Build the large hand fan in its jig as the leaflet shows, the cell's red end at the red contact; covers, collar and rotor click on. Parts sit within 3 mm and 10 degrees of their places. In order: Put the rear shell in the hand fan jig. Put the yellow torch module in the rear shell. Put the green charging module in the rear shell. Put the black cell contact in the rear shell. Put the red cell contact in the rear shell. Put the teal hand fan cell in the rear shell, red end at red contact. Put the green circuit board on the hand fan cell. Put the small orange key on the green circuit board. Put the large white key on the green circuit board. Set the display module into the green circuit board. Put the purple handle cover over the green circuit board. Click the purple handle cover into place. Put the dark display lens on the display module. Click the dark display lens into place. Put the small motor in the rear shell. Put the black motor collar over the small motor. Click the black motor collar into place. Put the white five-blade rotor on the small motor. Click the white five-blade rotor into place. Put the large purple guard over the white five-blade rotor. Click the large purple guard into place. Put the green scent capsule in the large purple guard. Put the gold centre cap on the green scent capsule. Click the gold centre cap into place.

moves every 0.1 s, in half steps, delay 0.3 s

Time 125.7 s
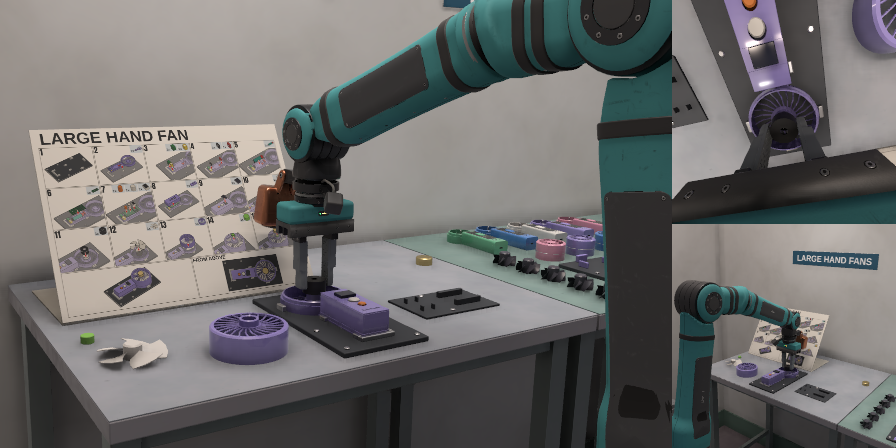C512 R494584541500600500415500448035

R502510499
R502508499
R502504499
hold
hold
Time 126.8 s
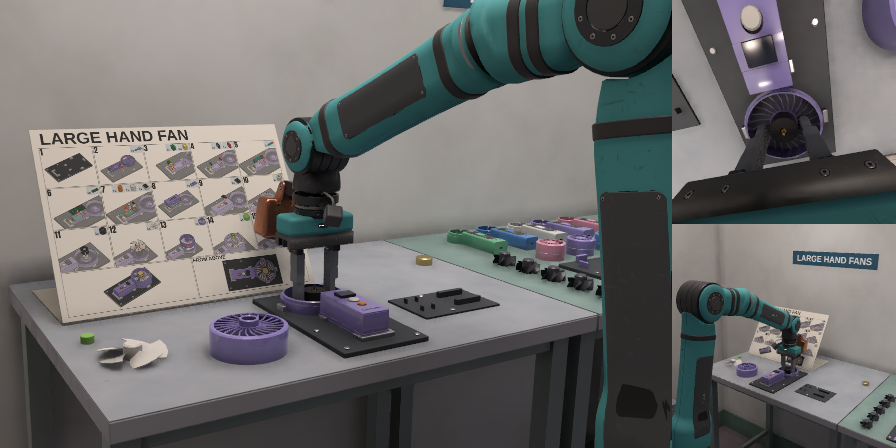C512 R494588541500600500415500448044

R501476497
R502472499
R502474499
R502480499
hold
hold
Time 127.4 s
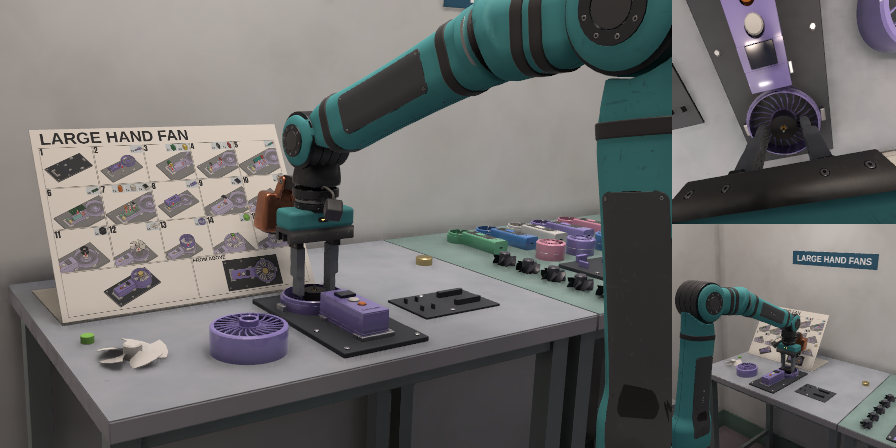C512 R494585540500600500415500448044

hold
R504498498500500500468
hold
hold
R502496499
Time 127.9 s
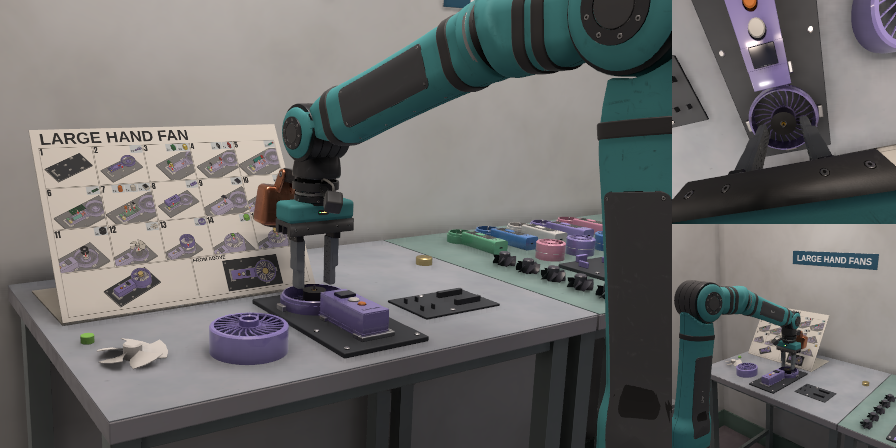C512 R494583541500600500415500448044

R502500499
R502506499
R502516499
R502522499
R501526497
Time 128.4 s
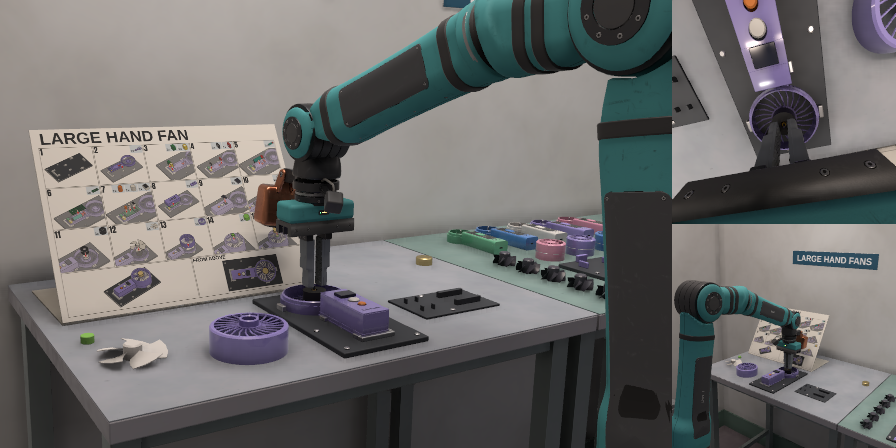C512 R494583541500600500415500448012

R501534497
R501538497
hold
R501532497
R501518497
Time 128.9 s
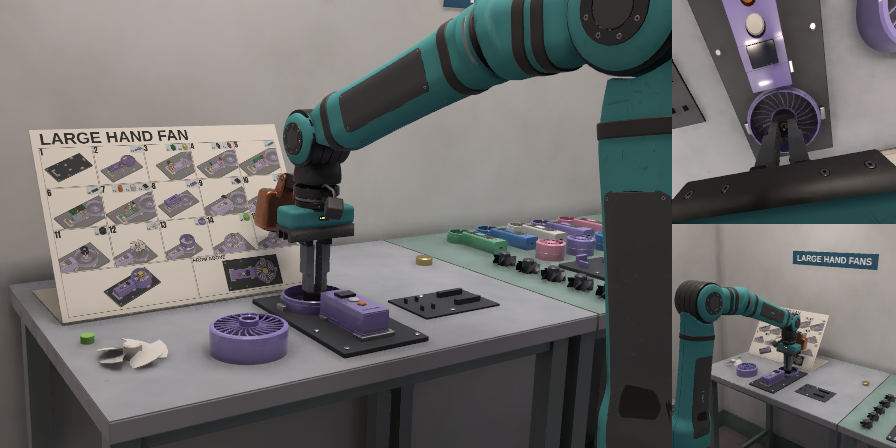C512 R494585541500600501415500448012

R501508497
R501502497
R501498497
hold
hold
hold
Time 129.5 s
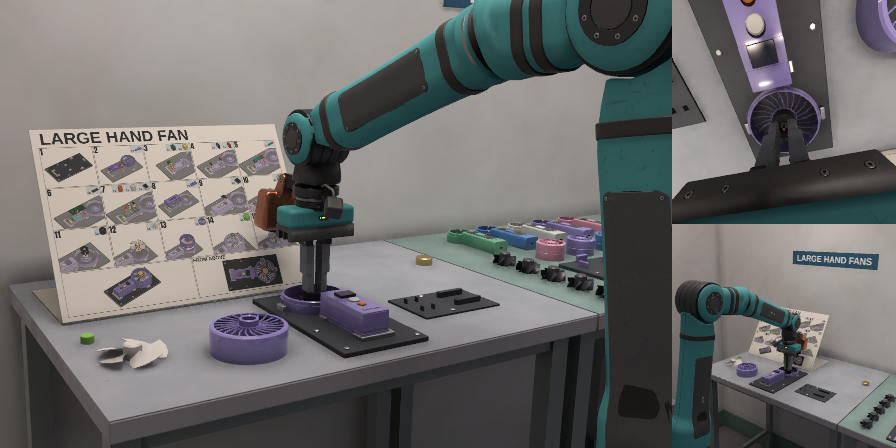C512 R494585541500600500415500448012

R501484497
R496470493500500500505
R481462476
R459466458501500502511
R432478432
R410488412500500500507
R395494397
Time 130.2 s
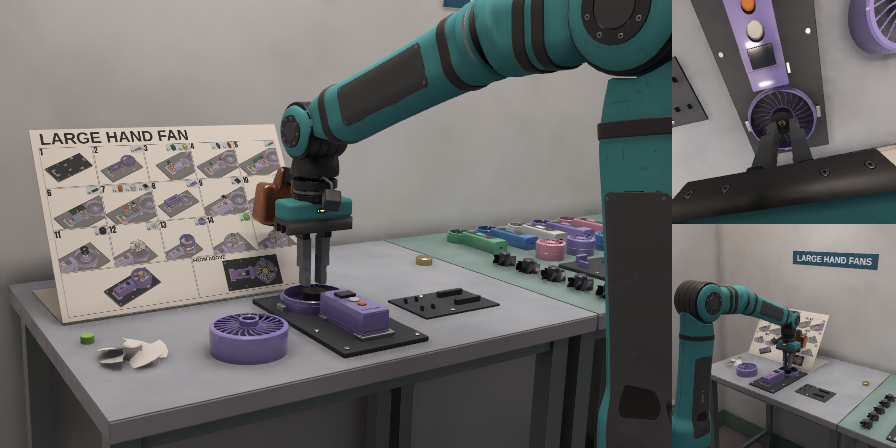C512 R492581539500600500415500448024

R390496391500500500508
R389496389
R389496389499500503507
R387498390
R387498390
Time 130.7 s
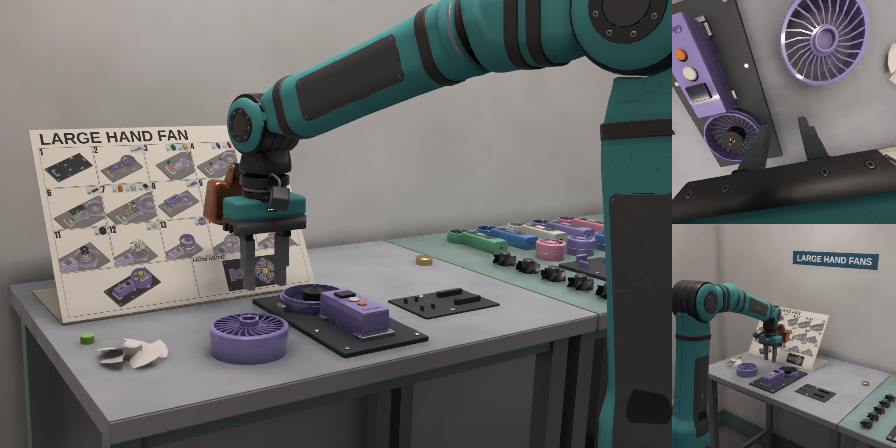C512 R472579519501600501415501448039

R392502395
R401508403
R424518425
R447528447
R473526471
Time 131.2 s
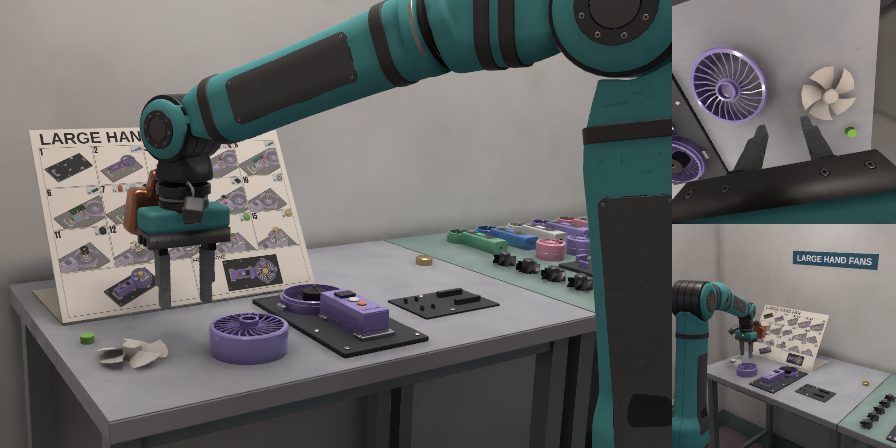C512 R448580496500600501415501448046

R489516488
R498506496
hold
hold
hold
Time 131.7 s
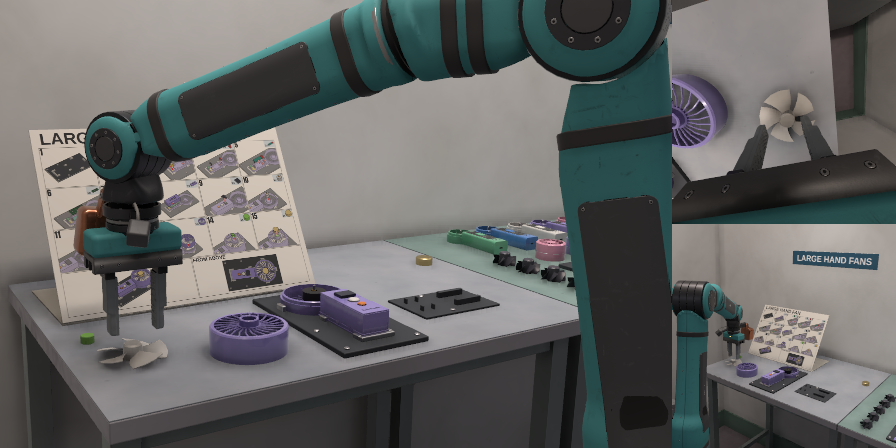C512 R438584488500600500415500448046

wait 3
R501504497500500500492
R498508496500500500487
R497516495
R498518496
R499516498
R502510499
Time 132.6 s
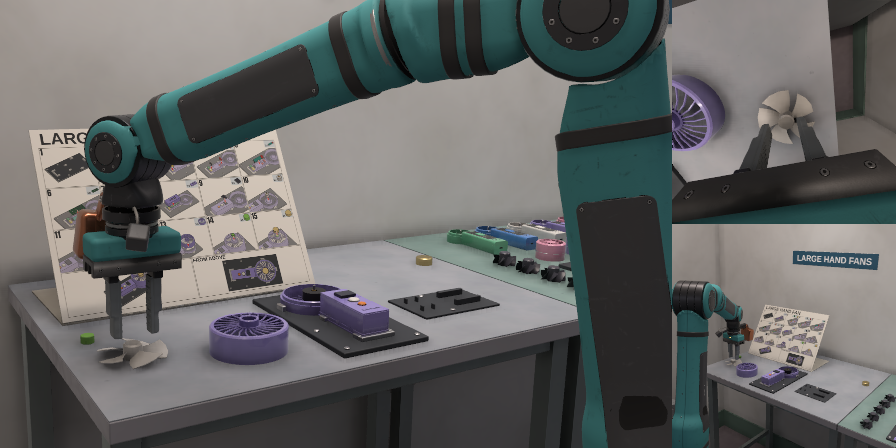C512 R438586487500600500415500448033

R502506499
hold
hold
hold
R501498497500500500481
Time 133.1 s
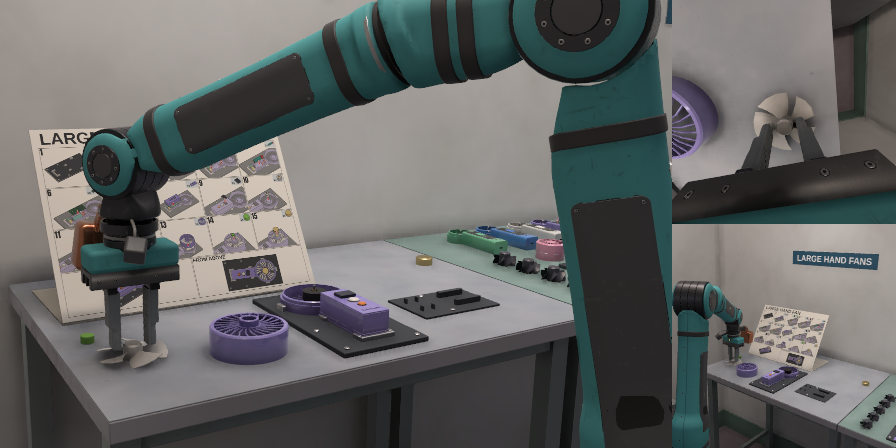C512 R438589487500600500415500448033

hold
hold
hold
hold
R502498499500500500492
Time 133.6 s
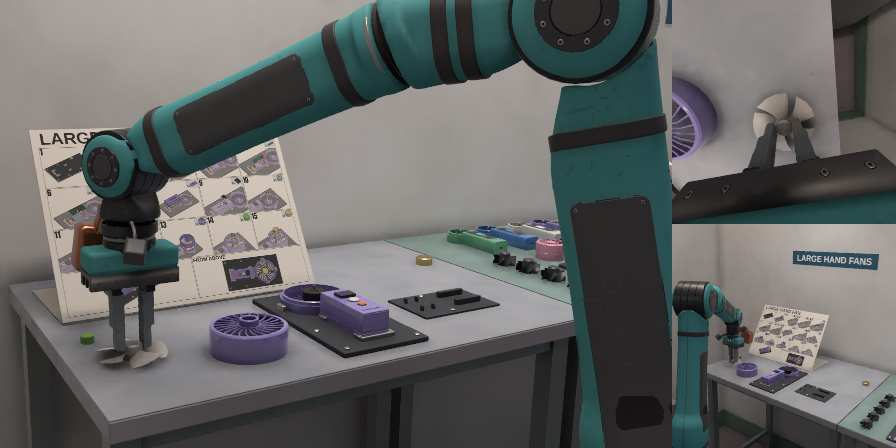C512 R438589487500600500415500448022

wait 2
R506482503500498500500
R515466510500494500500
R537438530500484500500
R559422550500476500500
R583426574500464500500
R600446589502458499500
R609470598502452499500
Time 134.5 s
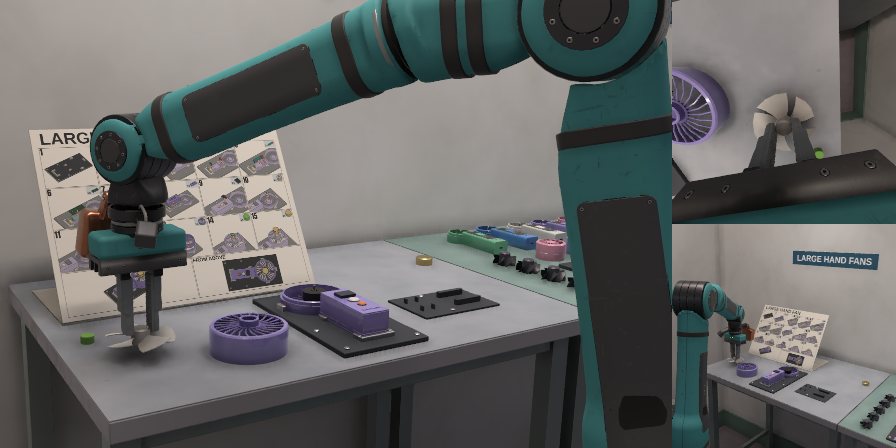C512 R441583490500600500418500443022

R613486601502450499500
R614494602500450500500
R612498603502450499500
R612498603502450499500
R611498602502450499500
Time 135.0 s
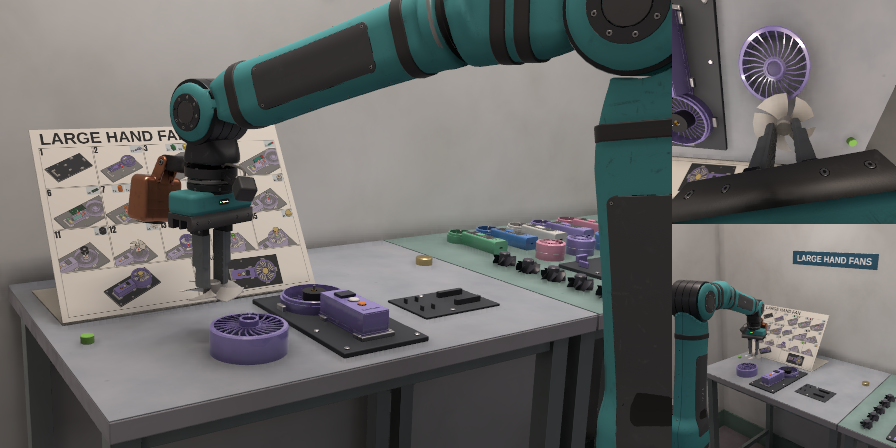C512 R465575512500600499444499417022

R608498596502454499500
R600502589502458499500
R577510568502468499500
R552518547502478499500
R528520523502488499500
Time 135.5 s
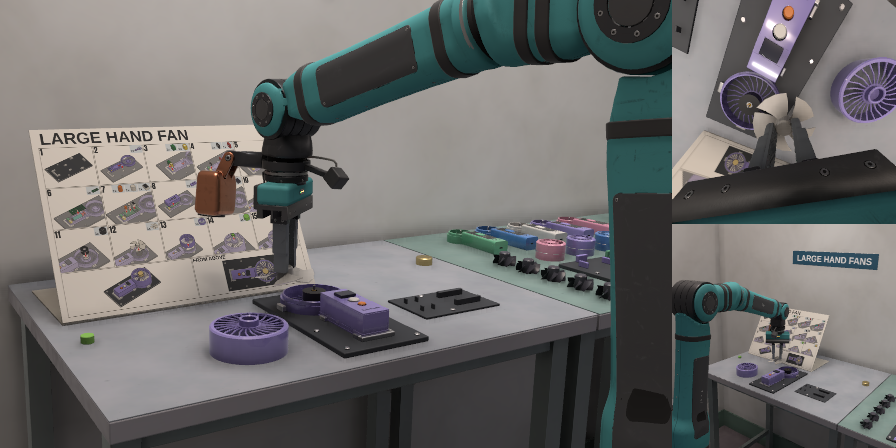C512 R488575534500600500477500403022

R512514510500494500500
hold
hold
R502498499
hold
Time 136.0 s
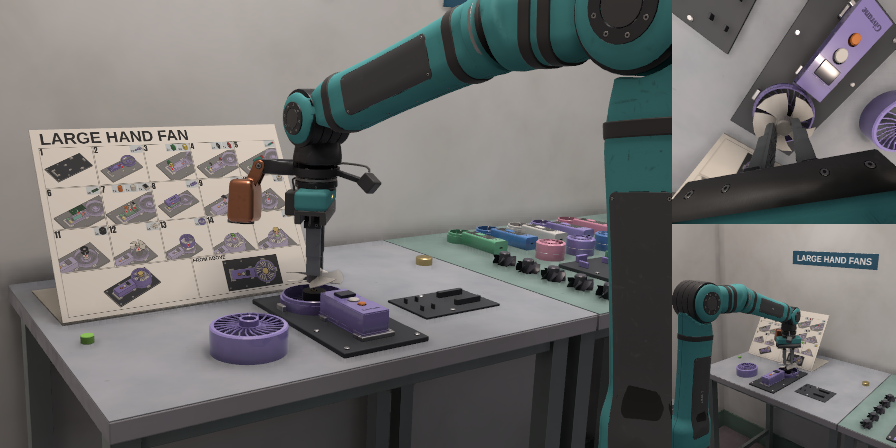C512 R494578540500600500487500401022

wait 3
R502500499
hold
R502502499
R504502498
R503504496
R501506497
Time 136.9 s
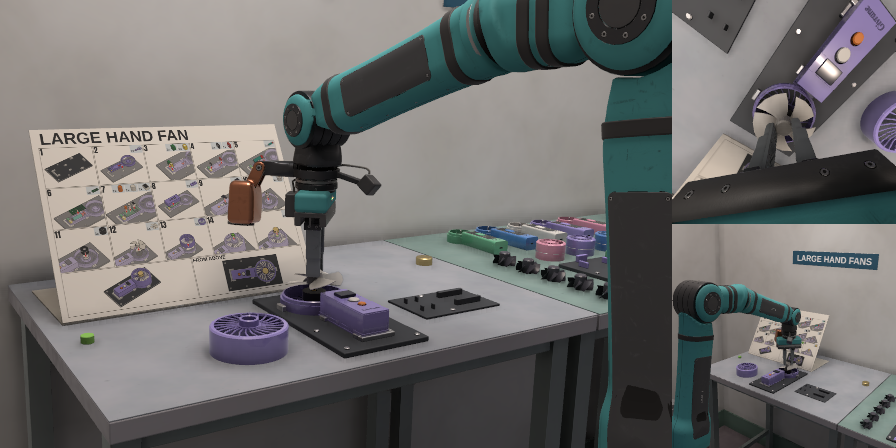C512 R494579541500600500487500401022

R502506499
R502506499
hold
hold
hold
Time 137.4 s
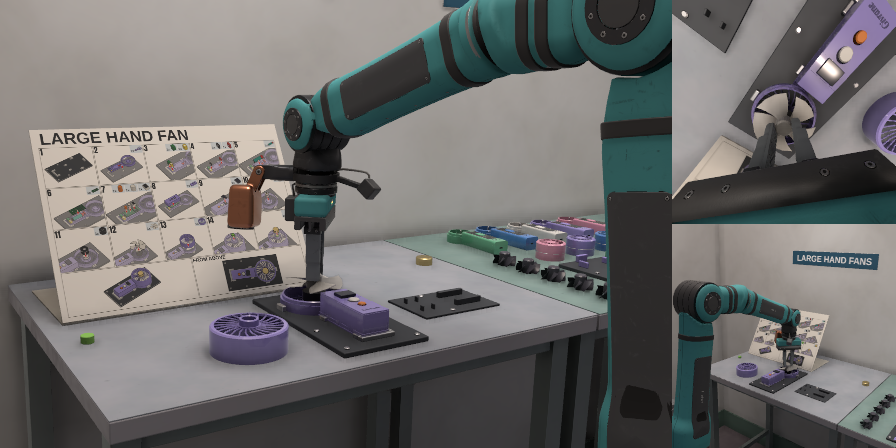C512 R494580540500600500487500401022

R502498499
R502500499500500500510
hold
hold
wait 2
R502488499
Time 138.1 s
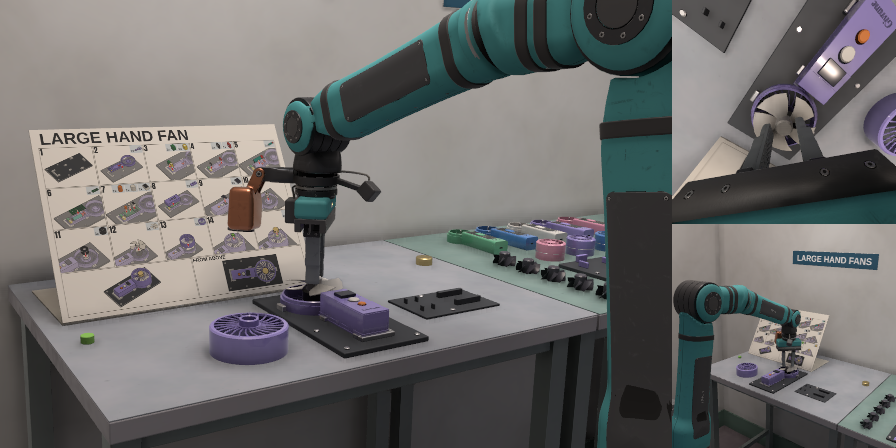C512 R494581541500600500487500401032

R502478499
R502478499
R502484499
hold
R502494499
R504496498500500500480
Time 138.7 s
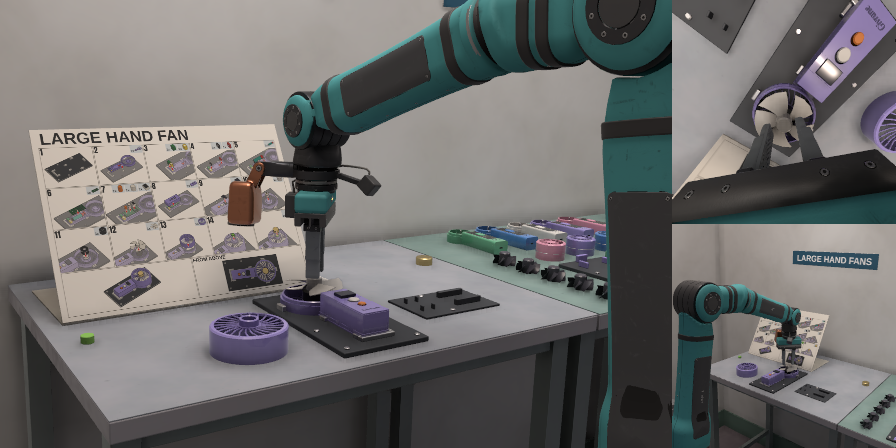C512 R494578541500600500487500401032

hold
hold
hold
R501498497
R501504497
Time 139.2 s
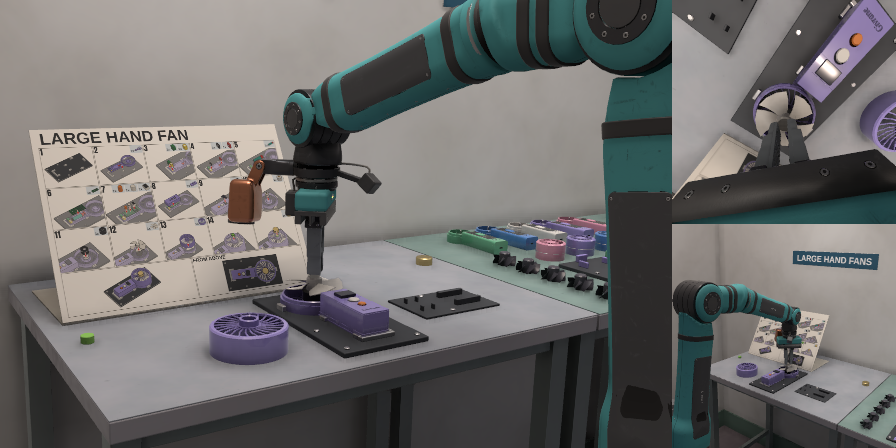C512 R494578541500600500487500401012

R501512497
R502520499
R502524499
R502530499
R502540499
R502540499
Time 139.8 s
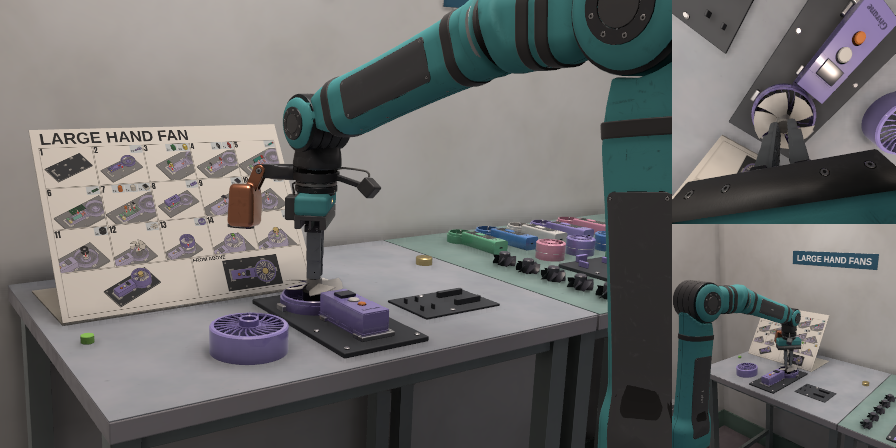C512 R494580540500600500487500401012

hold
R502526499
R502514499
R502506499
R502500499
hold
